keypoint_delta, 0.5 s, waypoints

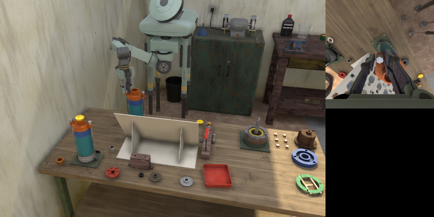R -235 860 1594, 0 100 0, 73 0 68, 26. Base. Camera 1142, 0 53 85, 100 0 0

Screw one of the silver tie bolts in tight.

R499501499527500485474500513 B500500500
